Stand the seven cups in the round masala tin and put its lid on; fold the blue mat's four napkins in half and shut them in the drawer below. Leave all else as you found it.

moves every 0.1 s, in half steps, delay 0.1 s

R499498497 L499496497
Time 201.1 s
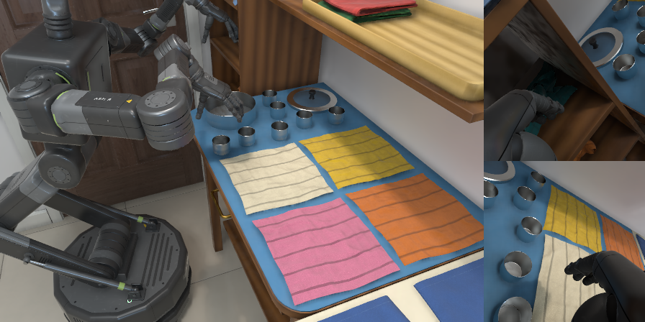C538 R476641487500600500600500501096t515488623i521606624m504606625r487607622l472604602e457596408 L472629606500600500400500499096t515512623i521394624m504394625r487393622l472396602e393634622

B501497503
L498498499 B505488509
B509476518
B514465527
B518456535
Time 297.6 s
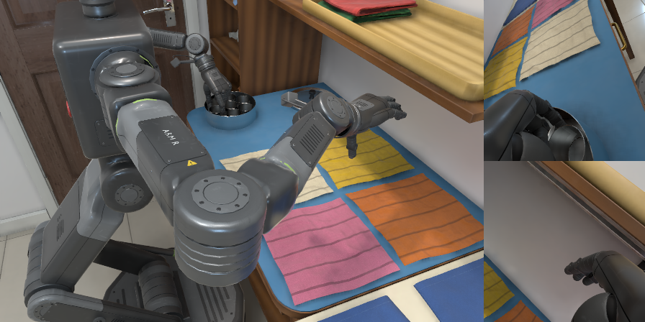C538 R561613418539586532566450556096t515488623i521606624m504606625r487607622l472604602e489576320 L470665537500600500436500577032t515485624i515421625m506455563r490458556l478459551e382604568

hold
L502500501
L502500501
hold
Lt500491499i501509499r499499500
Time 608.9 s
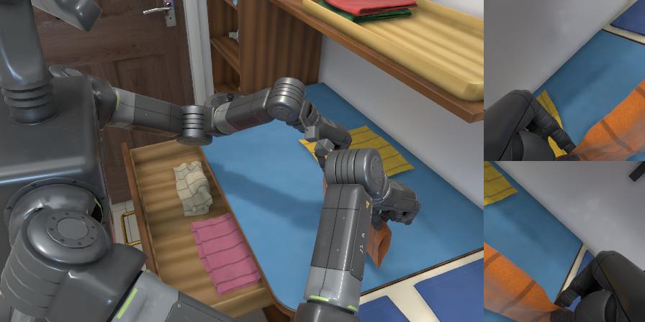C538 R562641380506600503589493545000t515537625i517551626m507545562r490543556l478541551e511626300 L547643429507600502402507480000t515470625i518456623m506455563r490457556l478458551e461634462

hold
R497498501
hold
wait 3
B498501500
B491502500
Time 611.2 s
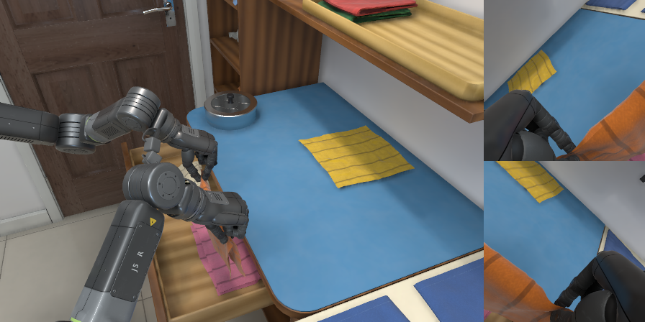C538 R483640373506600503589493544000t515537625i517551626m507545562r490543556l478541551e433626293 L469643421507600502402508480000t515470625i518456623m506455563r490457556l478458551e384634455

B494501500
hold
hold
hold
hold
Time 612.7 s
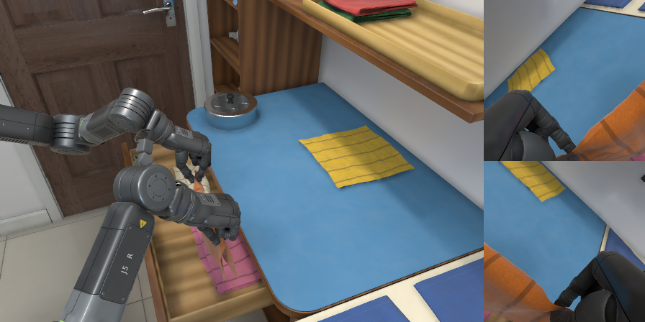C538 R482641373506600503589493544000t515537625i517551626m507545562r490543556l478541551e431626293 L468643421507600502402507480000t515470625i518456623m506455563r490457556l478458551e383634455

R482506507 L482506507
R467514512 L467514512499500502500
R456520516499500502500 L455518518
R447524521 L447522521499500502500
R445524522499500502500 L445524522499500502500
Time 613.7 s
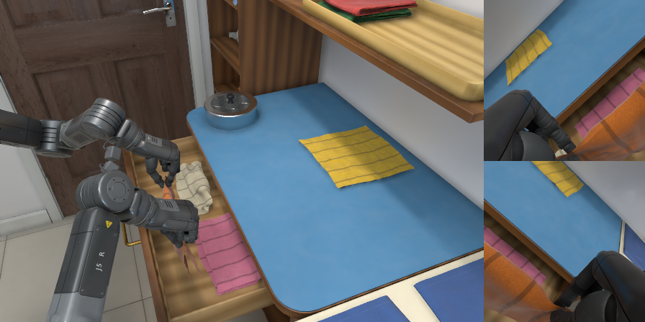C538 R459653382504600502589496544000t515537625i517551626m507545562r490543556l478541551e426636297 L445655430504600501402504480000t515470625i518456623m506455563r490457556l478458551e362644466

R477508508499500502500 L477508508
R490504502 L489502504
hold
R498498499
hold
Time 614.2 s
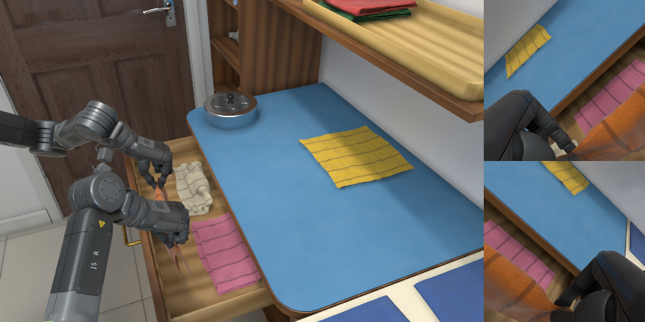C538 R457655383503600501590497544000t515537625i517551626m507545562r490543556l478541551e426637298 L442656431504600501402504480000t515470625i518456623m506455563r490457556l478458551e359645468

hold
hold
L499498497
R501498498
hold
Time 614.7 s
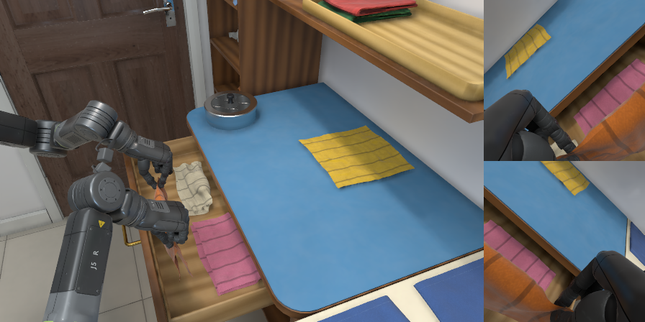C538 R457655383503600501590497544000t515537625i517551626m507545562r490543556l478541551e426637298 L442656431504600501402504480000t515470625i518456623m506455563r490457556l478458551e360645468

hold
hold
hold
hold
hold
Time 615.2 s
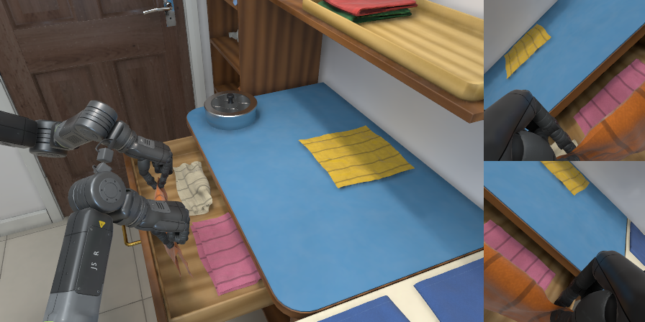C538 R457655383503600501590497544000t515537625i517551626m507545562r490543556l478541551e426637298 L442656431504600501402504480000t515470625i518456623m506455563r490457556l478458551e360645468

R496510498 L496510498
R496526498 L496524498499500502500
R494546498499500502500 L494542498
R494558498 L493556497501500503500
R493564497499500502500e482518486 L492564499500500504500
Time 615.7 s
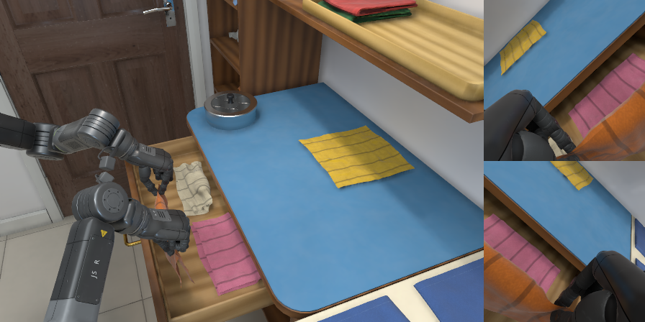C538 R456664382502600501590498545000t515537625i517551626m507545562r490543556l478541551e422641296 L441665431502600501402502480000t515470625i518456623m506455563r490457556l478458551e356648467

R493566497499500502500 L492564499
R498560499499500502500 L496560498499500502500e479512498
R507550503499500502500 L504552502499500502500
R517538505 L515540506
R525530508 L523530508
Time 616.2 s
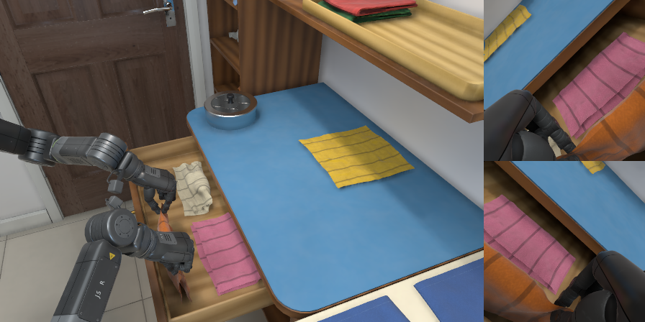C538 R457679383500600500590500545000t515537625i517551626m507545562r490543556l478541551e419645295 L442680431500600500402500480000t515470625i518456623m506455563r490457556l478458551e352651465

R528526510 L528524510
R530524511 L530522511
R532524512 L533522510
R534524512 L532524512
R534524512 L532524512
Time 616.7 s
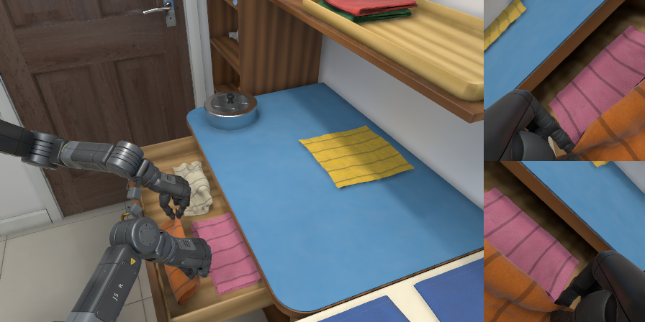C538 R466687386500600500589500545000t515537625i517551626m507545562r490543556l478541551e419645300 L451688434499600500402499480000t515470625i518456623m506455563r490457556l478458551e356651463

R532524512 L534522512
R533524510 L535522510
R532524512 L533522510
R532524512 L532522512
R530524511501500498500 L530522511
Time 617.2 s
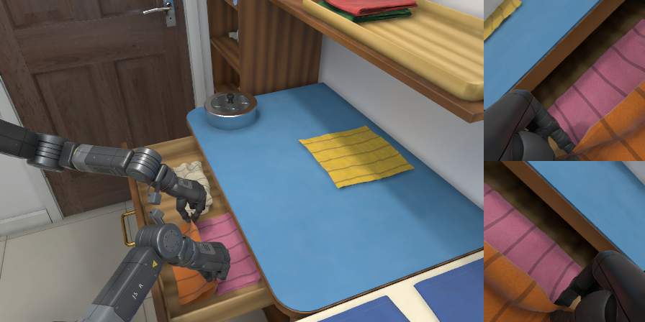C538 R475694389500600500589500545000t515537625i517551626m507545562r490543556l478541551e420645306 L460695437500600500402500480000t515470625i518456623m506455563r490457556l478458551e362650459

R525522508502500496500 L524522510502500496500
R519518506502500494500 L519518506502500494500
R512514503502500494500 L513512506502500494500
R506510502 L507506503500500496500
Re504496502 L502502501
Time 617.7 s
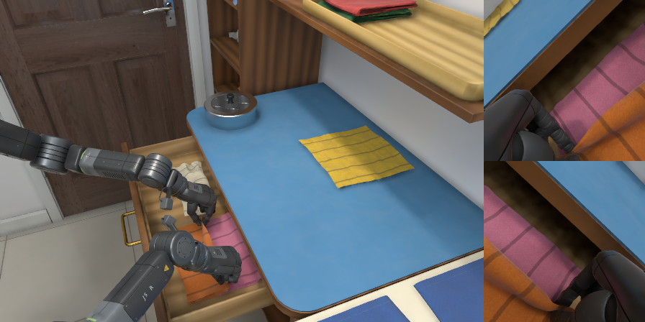C538 R481700391503600501589497545000t515537625i517551626m507545562r490543556l478541551e420646309 L465699439503600501402503480000t515470625i518456623m506455563r490457556l478458551e364650457

R500498500501500498500
hold
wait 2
Rt501513496 Li501505498
Rt500502499i499501500m500499503r500499502l500499501 Lt501498499i499493502m500500503r500501502l500501501
Rt500482501i498523502m500498507r500499504l501498505 Lt500515501i497471505m500501506r500501503l501501503
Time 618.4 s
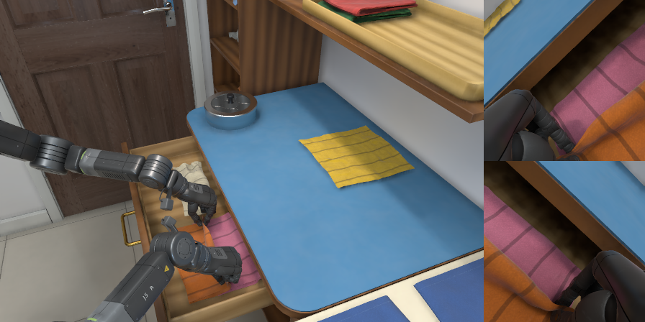C538 R481700391504600502589496545000t515537625i517551626m507545562r490543556l478541551e421646309 L465700439503600500402503480000t515470624i518456623m506455563r490457556l478458551e364651456

Rt500468499i498534501m500500508r500498508l501497506 Lt500526500i497457502m500501510r500502508l501502507
Rt500468499i499532500m500501507l501499507 Lt500526500i498466500m500501508r500501505l500501505
Rt500480498i500524497m500500506l500500504 Li500478497m500501504
Ri500511498r500500502l500501503 Lm500500502r500500502l500500502
Ri500505499r500500502l500500501 Li500496500l501501502
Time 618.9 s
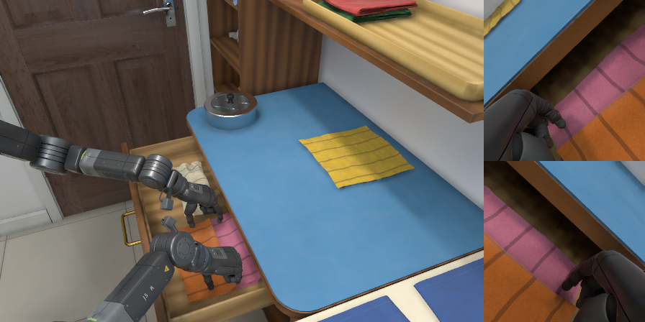C538 R481700391504600502589496545046t515505625i515588626m507544573r490541564l479539559e421646309 L465700439503600500402503480046t515495624i515412625m506457573r490459563l478460557e364651456

Li500499500r500500502l501500502
Lr500500502
R498496499 Ll500500501
L498496499
R496496498
R496496498 L496494498
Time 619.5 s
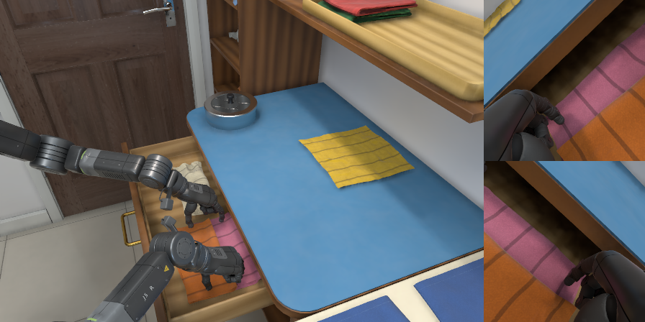C538 R481699391504600502589496545049t515503624i515590626m507543574r490541566l479539560e421646309 L465700439503600500402503480049t515497624i515410625m506457574r490460566l479461560e364651457

R496494498 L494492498
R493488497 L491486496
R489480495 L487480494
R485476494 L485476496
R485472494 L483474495
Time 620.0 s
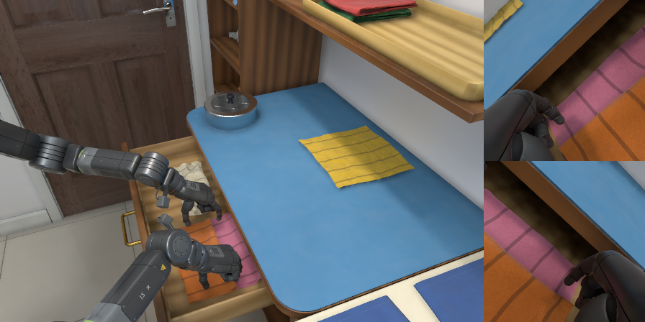C538 R479696390504600502589496545049t515503624i515590626m507543574r490541566l479539560e421645306 L463696438503600500402503480049t515497624i515410625m506457574r490460566l479461560e362651458

R485470496 L483472495
R485466496 L483468493501500498500e492494514
R483458493502500496500 L481460494502500496500
R482450492502500494500 L479450493502500494500
R480448491504500495500 L478446491501500492500
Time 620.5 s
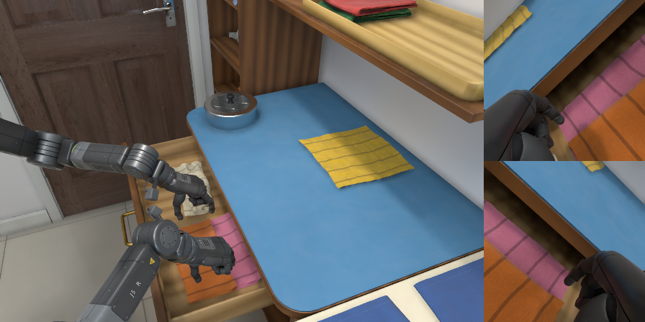C538 R474686389506600503589493545049t515503624i515590626m507543574r490541566l479539560e421644302 L458686437506600502402506480049t515497624i515410625m506457574r490460566l479461560e359650462

R479444493504500495500 L480442491501500492500
R479444493502500494500 L477444492501500492500
R482446492503500493500e509488484 L479446493502500494500
R485454494 L483456493502500494500
R489466495502500496500 L487466494
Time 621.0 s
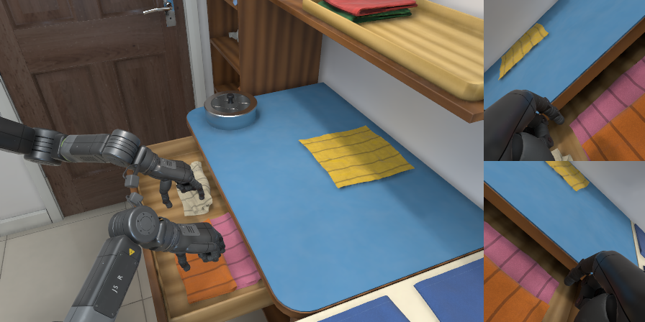C538 R470672387511599506589487544049t515503624i515590626m507543574r490541566l479539560e422642298 L453672435513599503403513480049t515497624i515410625m506457574r490460566l479461560e356649465

R492482499 L493482497
L498492499
hold
hold
hold
B500506500
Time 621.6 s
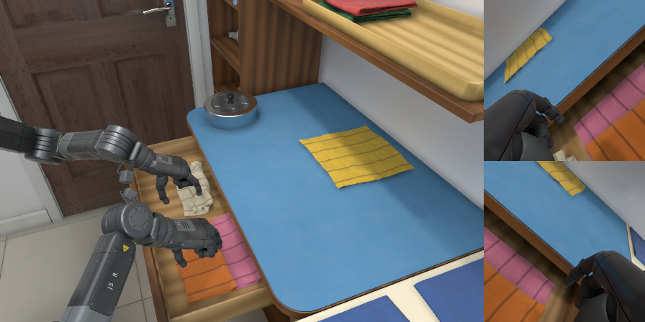C538 R469670387512599506589486544049t515503624i515590626m507543574r490541566l479539560e422642297 L453670434513599503403514480049t515497624i515410625m506457574r490460566l479461560e356649465

B500517500
L497498503499500497500 B500529500
B500539499
B500548499
B500556499
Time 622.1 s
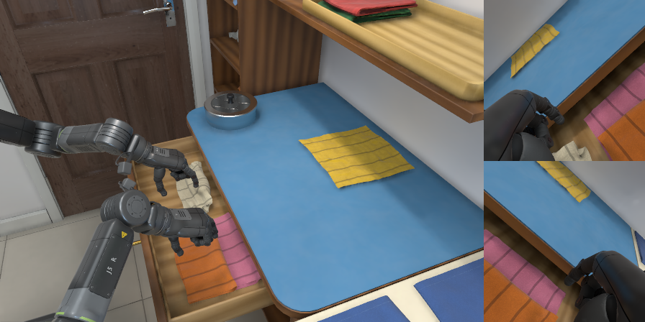C538 R464670400512599506589486544049t515503624i515590626m507543574r490541566l479539560e417642313 L448670447514599503403514480049t515497624i515410625m506457574r490460566l479461560e350649481

B500560500
B500562500
B499562499
B499560499
B500554499
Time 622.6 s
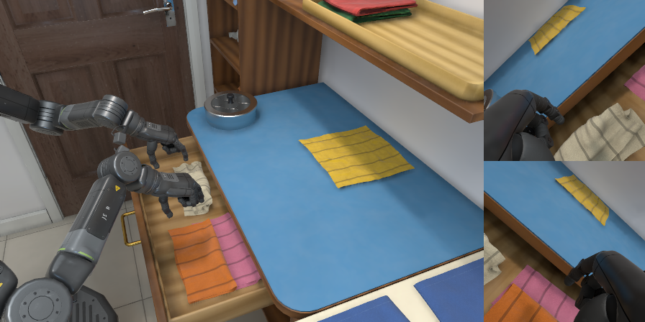C538 R453670431512599506589486544049t515503624i515590626m507543574r490541566l479539560e405642344 L437670479514599503403514481049t515497624i515410625m506457574r490460566l479461560e340649513

B500548500
B500540500
B500529500
B500518499
hold
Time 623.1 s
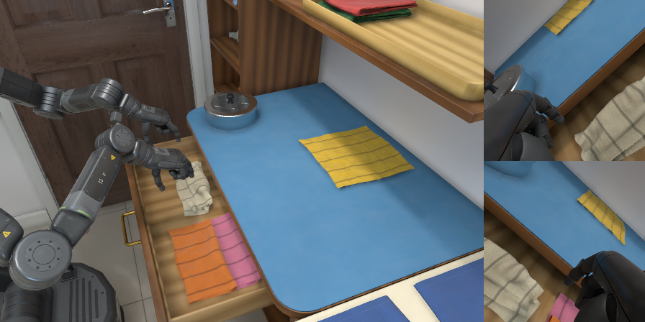C538 R446670452512599506589486544049t515503624i515590626m507543574r490541566l479539560e399642363 L430670500514599503403515481049t515497624i515410625m506457574r490460566l479461560e334649531

R501498494
hold
hold
hold
hold
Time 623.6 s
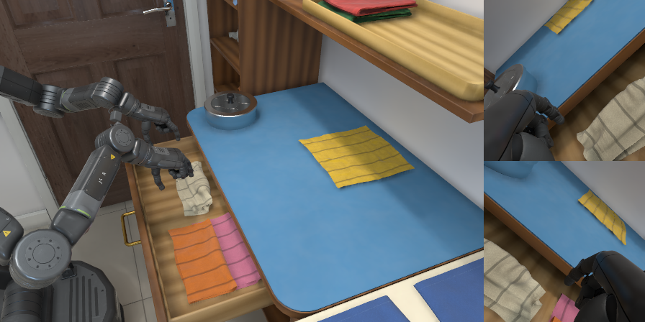C538 R446670452512599506589486544049t515503624i515590626m507543574r490541566l479539560e399642363 L430670499514599503403514481049t515497624i515410625m506457574r490460566l479461560e333649531

hold
L498498499
hold
hold
R500502500501500498500t500504500i500498500 L500502500t500496500i500504500
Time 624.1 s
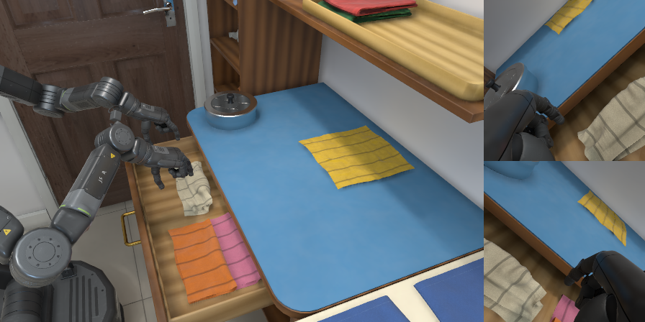C538 R446670452512599506589486544049t515503624i515590626m507543574r490541566l479539560e399642363 L430670500514599503403514481049t515497624i515410625m506457574r490460566l479461560e333649531

R501506503t500510500i500492500 L502506501501500498500t500491500i500510500
R505514504502498496500t500513500i500489500 L506512502501502494500t500488500i500513500
R507518505503498493500t500512500i500489500 L507518503501502492500t500488500i500513500
R508522506503498493500t500510500i500489500 L507524503501502492500t500489500i500512500
R510524507506498492500t500509500i500490500 L510524502501502492500t500491500i500505500
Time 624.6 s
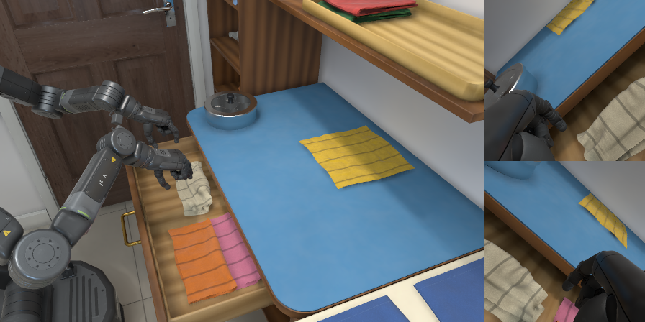C538 R448674453516598508588482544029t515517624i515578626m507543574r490541566l479539560e397644363 L432674501518598504403519482029t515484624i515424625m506457574r490460566l479461560e331651531

R508526506506498492500i500494500 L511526505501500492500t500493500i500504500
R508526506503500493500t500502500i500496500 L512524503501500492500t501494499i501509499r500500499l500500499
R509522508503498493500t500499500i500497500 L509524504501502492500t500501500i500502500r499500500l501500500
R509524508506498492500t501504499i501493498m500500499r500500499l500500499 L509524504502502490500t500495499i500505499
R508524508506498492500t500501500i500499500m499500500r500499500l501500500 L509526504502502490500t499501501i499497501r500500501
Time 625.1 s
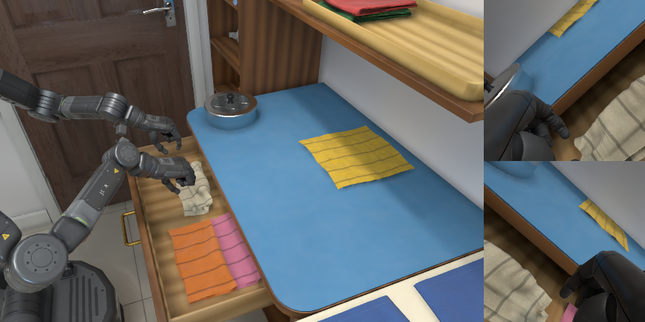C538 R451681455523597512586475545019t515523624i515569626m507543574r490541566l479539559e394647363 L435681502525597504405526484016t515476624i516433625m506457574r490460566l479461559e328653529

R508524508504498491500t500501500 L510524502501502492500
R508524506503498493500i499503501r500500501l500500501 L509524504501502492500t500502501
R508522506505498493500 L509520504501502492500i500499500
R507516505 L507514503501500494500
R503508503502500496500 L504508502
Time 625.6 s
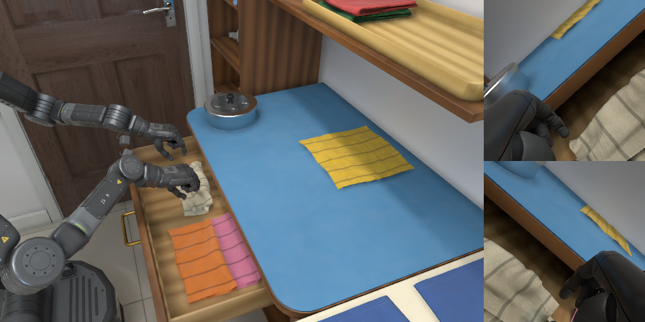C538 R454688458529594516583467545017t515524624i515569626m506543574r490540566l478539560e391650364 L438688503533594505407533486017t515476625i515431626m506457574r490460566l479461560e327656527

R500502500 L501504498501500498500
L498500499
hold
hold
R500504500 L501504503
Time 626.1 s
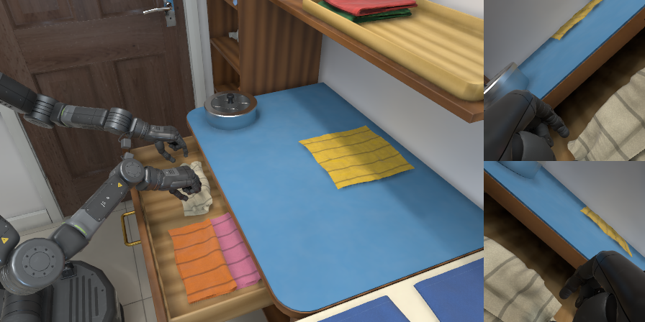C538 R454689458530594516583466545017t515524624i515569626m506543574r490540566l478539560e391650365 L439689503534594506407534486018t515476625i515431626m506457574r490460566l479461560e326656527

R499510502 L503512503
R497520501e498502504 L505518504
R497524501 L505524504
R498526499501500498500 L505528504
R497526501 L505526504498500499500
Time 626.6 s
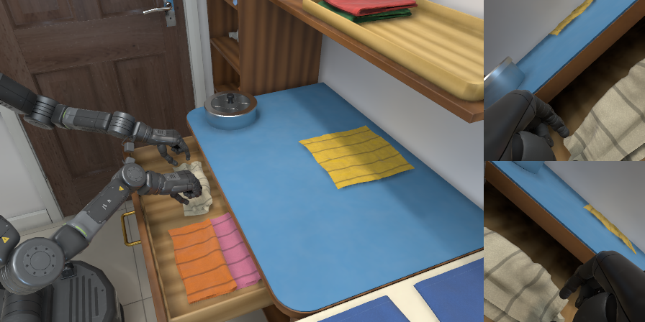C538 R454695458530594516582466545017t515524624i515569626m506543574r490540566l478539560e389652366 L440695504533594506407534485018t515476625i515431626m506457574r490460566l479461560e327657525

R498522499 L505520504
R498518499 L503516503
R498512499 L502514501
R498510499 L498510499
R498508499 L498506499
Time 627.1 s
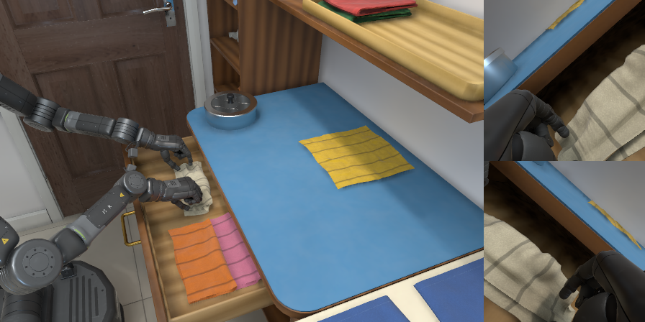C538 R454700458530594517582466545017t515524624i515569626m506543574r490540566l478539560e387653367 L441700505534594505407534485017t515476625i515431626m506457574r490460566l479461560e327658523

R498506499 L498504499
R496502498 L494504498
R493502497499500502500 L488504497501500503500
R485502496498500504500 L483504495499500506500t501502500e493496510
R477500492496500505500t500498501 L475504492499500508500e492496514
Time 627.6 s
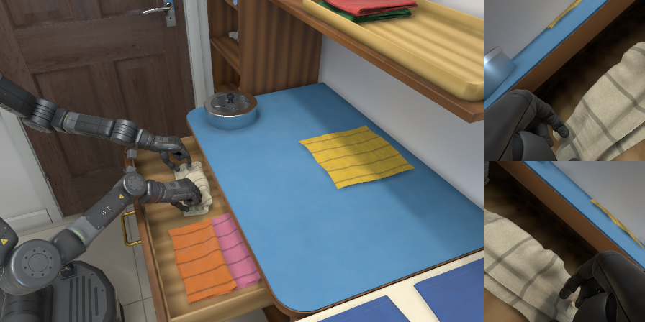C538 R452701458529594516583467545015t515527624i515569626m506543574r490540566l478539560e387654366 L439701504532595505407532485014t515473624i515431626m506457574r490460566l479461560e326658524

R475500492495500507500t500497501 L473502491499500508500t501504500
R475500492497500507500 L473502491499500508500t501505500
R475502492497500507500t500496501 L472502490499500508500t500506501
R476502490495500507500t500496501 L472502490499500508500t500505501
R475502492494500508500t500495501 L473502491499500508500t500506501
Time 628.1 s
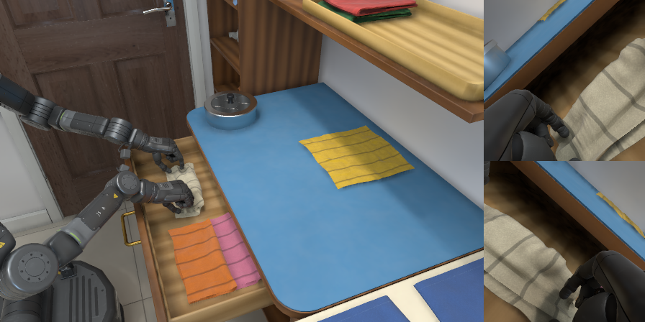C538 R446701455523597512585474546014t515527624i515569626m506543574r490540566l478539560e386654364 L432701502525597504405526485016t515474624i515431626m506457574r490460566l479461560e323657526

R475502492494500508500e504494491 L473504491499500508500
R475502492497500507500t501494501 L473504491499500508500
R477502492497500507500 L473504491499500508500t500505501
R482502492 L477504492499500508500
R485502494497500503500 L483504493
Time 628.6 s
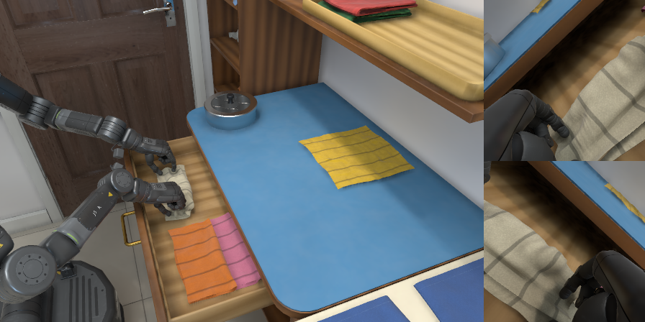C538 R440701454517598509586481547016t515525625i515569626m506543574r490540566l478539560e386653362 L426701500519598502403519484017t515476624i515431626m506457574r490460566l479461560e321657527

Rt500495500
R496502498499500502500 L496504498501500503500
Rt499495500
R500502500 Lt500505501
R500500500t499493501i500503500 L496502498t500508501i500497500
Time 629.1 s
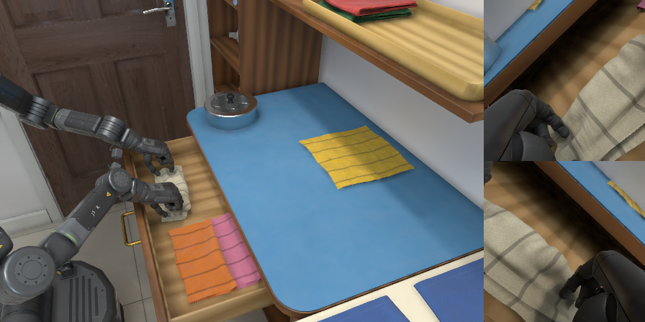C538 R439701453515598508586483547018t515523624i515569626m506543574r490540566l478539560e386653362 L425701500517598503403517485017t515476624i515431626m506457574r490460566l479461560e321657527

R500496500t500487500i500509500 L496496498t500515501i500492500
R500488500t500480500i500514500 L498490499t501522500i500487500
R500476500t500478498i500514499 L500478500t501524498i500486500
R500464500t500489499 L500468500t501518497
R500460500t500501500 L500462500t500501499
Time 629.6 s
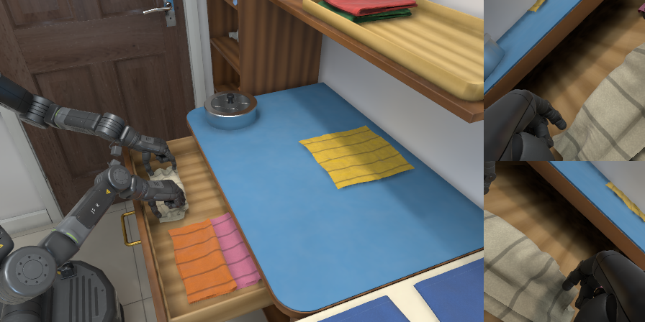C538 R439697453515598508586483547048t515501624i515585625m506543574r490540566l478539560e387652361 L425697500517599503403517485051t516501624i515415626m506457574r490460566l479461560e321657528

R500462500500498500500t500506501 L500462500500502500500t499492501
R503470503499494502500i500501501 L504468500499504502500t499490501
R506478507498492504500t500503500 L509476495498508504500
R512484512496488505500 L515484491499512506500
R513490514495484507500 L517490490501516509500
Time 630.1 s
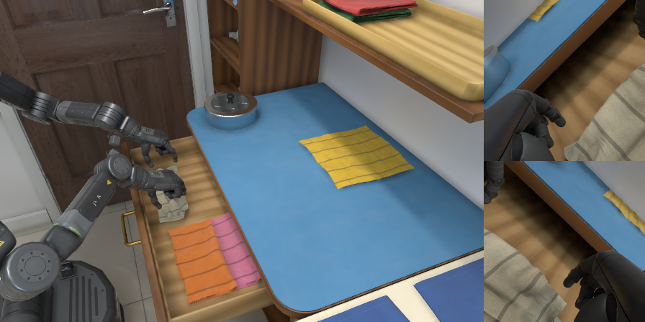C538 R440690455513599507584485553043t515507624i515587626m506543574r490540566l478539560e391649362 L427690499514599501402514490043t515493624i515414626m506457574r490460566l479461560e325654531

R514492517495482507500 L518492488501518509500
R515494515494482508500e530474515 L518492488501518509500
R514492517494482508500e530472517 L518492488499518508500
R513492516495484507500 L518494488499516508500
R510492513496488505500 L515494491499514506500
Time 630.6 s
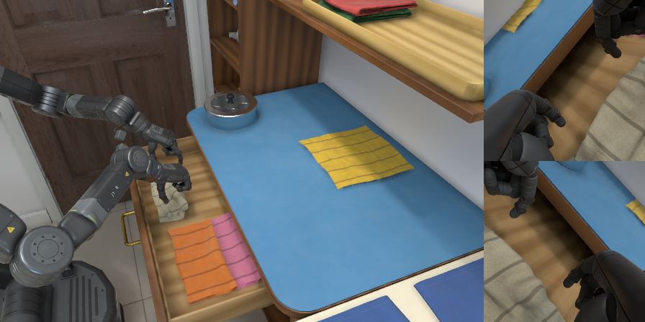C538 R444689459505600503575494566043t515507624i515587626m506543574r490540566l478539560e399642366 L432689496506600500400506506043t515493624i515414626m506457574r490460566l479461560e334649531

R506494507498492504500 L509494495500510504500
R503496503 L503496497
hold
hold
hold
R498506499 L496506498
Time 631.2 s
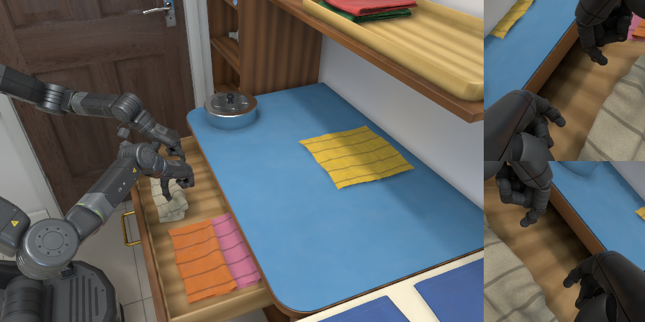C538 R445689460503600503572496569043t515507624i515587626m506543574r490540566l478539560e400641367 L433689495504600499401504511043t515493624i515414626m506457574r490460566l479461560e336648531

R496518498 L493516497
R496530498497500501500 L492530494499500502500
R496538500 L490536493e495506496
R496536500 L492536494
R496528498 L493530497502500501500
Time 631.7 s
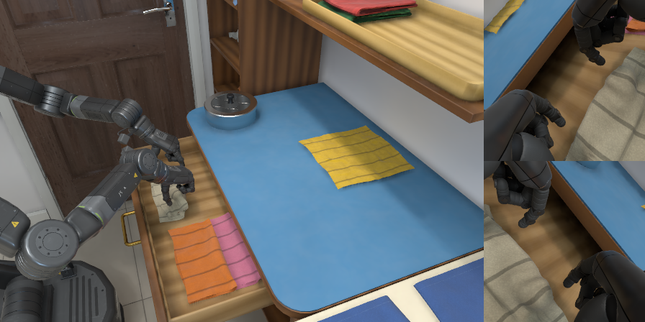C538 R445696460502600501572498569043t515507624i515587626m506543574r490540566l478539560e398644369 L432696494503600499401503511043t515493624i515414626m506457574r490460566l479461560e335649530

R498520499 L495520496
R498514499 L498514499
R498508499 L498510499
R498506499 L498506499
hold
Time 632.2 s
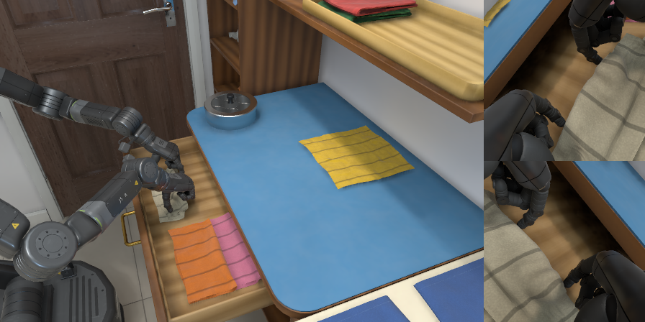C538 R444701460502600502572497569043t515507624i515587626m506543574r490540566l478539560e397645369 L431701493502600500401502511043t515493624i515414626m506457574r490460566l479461560e334651529

R500498500
hold
hold
R500498500t500502500 L500498500t500497501i500501500
R502498501t500508500i500494499 L502498501t500491501i500507500
R504496502t500512500i500490499 L504496500t500488500i500511500
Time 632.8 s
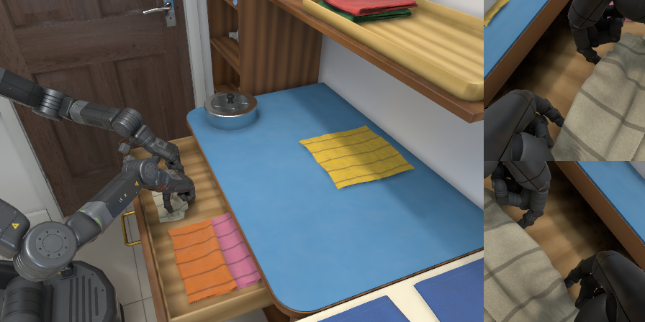C538 R445701460502600502572497569042t515508624i515586626m506543574r490540566l478539560e397645370 L431701494502600500401502511041t515491625i515414626m506457574r490460566l479461560e334651529

R504496502t500511500i500489500 L506496501i500511500
R504498502t500509500i500488500 L506498502499500497500t500492500i500512500
R504498502t500508500i500489500 L504498502t500491500i500513500
R504498502501500498500t500508500i500488500 L504498502t500491500i500513500
R504498502t500509500i500489500 L504496500t500489500i500507500
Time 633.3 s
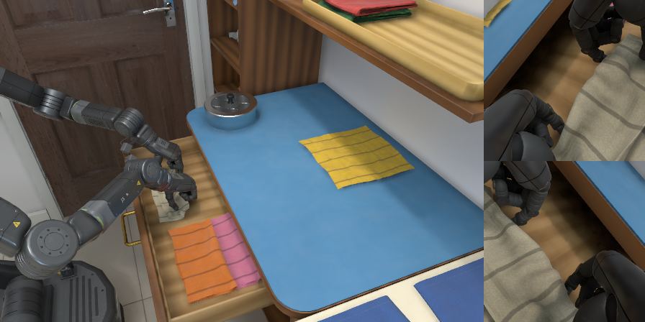C538 R446701461502600502572497569018t515523624i515569625m506543574r490540566l478539560e397645371 L433701494503600499401503511017t515476625i515433626m506457574r490460566l479461560e335650528

R504498502t500510500i500495500 L504498500t500498500i500504499
R504496502t500504500i500495500 L504498502t501485495i503517494m500500499r500500498l500500498
R504498500503500499500t500503500 L504498502501500498500t503473489i506530487m500500497r500500497l500500497
R504498500t501506498i501492498r500500499l501500499 L504496500t504469486i506531484
R503500499t502519493i503480492m501500497r500500497l501500497 L503498499t503476489i505522488m500500497r500500497l501500497
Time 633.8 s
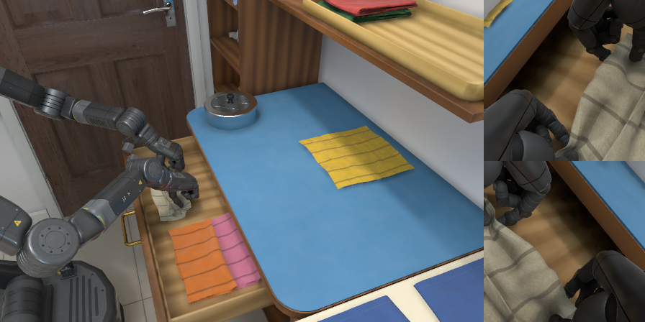C538 R448701462503600503572496569004t515532624i516560626m506543574r490540566l478539560e397645371 L434701494504600500401504511000t516463622i517449622m506457572r490460564l479461558e336650528

R504498502501500498500t503526490i505475489 L504498502499500497500t502478490i504521489m500500497r500500497
R504498502t502517493i503485493m500500497r500500497l501500497 L504498502t502481492i503518491m500500497l501499497
R504498502t501514495i502488495m500500497r500500497l501500497 L504498502t502485495i503515494m500500497r500500497
R504498502501500498500t501511496i502490496m500500497r500500497 L504498500501500498500t501489497i502511496m500500497l500500498
R504498502t500507498i500493498m500500497r500500497l500500498 L504498500t500493498i501507498m500500497r500499497l500500498
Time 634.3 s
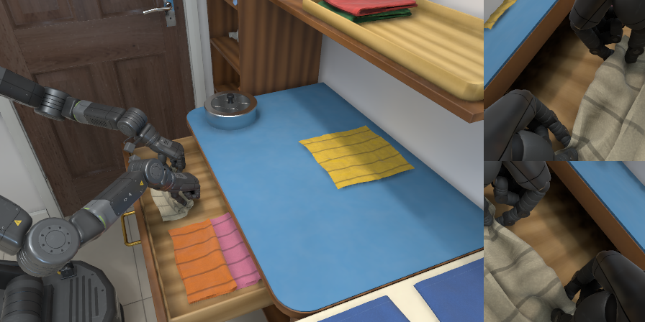C538 R449701462504600503572495569000t516539623i517553624m506544570r490540562l479539556e398645372 L436701495505600499401505511000t516463623i517449623m506456568r490460560l479460554e337650528

R504498502503500499500t500504499i501496499m500500497r500500497l500500498 L502498501499500497500t500495499i501505499m500500497
R504498502t500502500i500498500m500500497 L504498502t499497500i499503500l500499499
R502498501501500498500t500502500i500499500m500500497r500501498l500501499 L502498501501500498500t499498500i499501500m500499499r499499499
R502498501t500501500i499500500m500500499r499502500 L503496499501500498500t500498500m500499501r499499501l500499501
R500498500501500498500m500500501r499502501l500501501 L500498500m500500503r500500502l500500502
